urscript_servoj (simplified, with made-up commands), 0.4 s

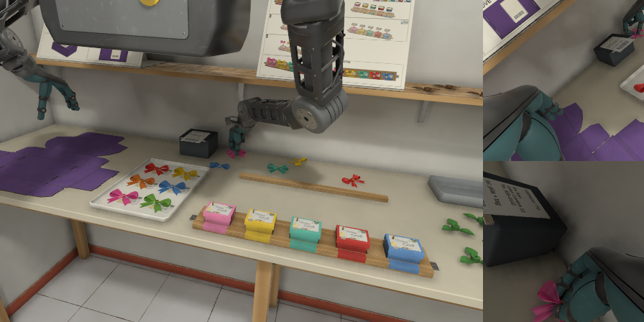R joints 31 11 -62 70 24 -42 14, 522 40 20, 0 -1 -100, 76 64 0, 8, tips 15 38 124, 24 62 125, 6 59 126, -10 42 56. L joints -61 0 58 137 72 -63 -42, 145 475 207, 1 -1 -100, -100 2 -1, 96, tips 15 12 123, 21 -106 124, 4 -106 125, -13 -107 122. Torso joints 486. Base. Camera -491 -363 476, 85 32 -41, 37 -93 5
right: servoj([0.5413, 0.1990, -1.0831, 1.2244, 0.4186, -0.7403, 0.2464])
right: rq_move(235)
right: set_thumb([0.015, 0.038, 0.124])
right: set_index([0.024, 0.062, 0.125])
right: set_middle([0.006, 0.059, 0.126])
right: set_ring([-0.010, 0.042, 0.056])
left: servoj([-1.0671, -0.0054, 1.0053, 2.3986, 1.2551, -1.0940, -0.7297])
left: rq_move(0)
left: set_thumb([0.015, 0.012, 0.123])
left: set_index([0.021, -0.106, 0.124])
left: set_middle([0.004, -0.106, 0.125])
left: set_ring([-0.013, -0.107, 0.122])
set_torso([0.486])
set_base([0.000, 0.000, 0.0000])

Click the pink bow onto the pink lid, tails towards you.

right: servoj([0.3995, 0.3144, -1.0476, 1.5434, 0.2406, -0.8943, 0.4264])
right: rq_move(255)
right: set_thumb([0.017, 0.056, 0.117])
right: set_index([0.023, 0.054, 0.123])
right: set_middle([0.006, 0.049, 0.122])
right: set_ring([-0.010, 0.042, 0.057])
set_base([0.000, 0.000, 0.0001])
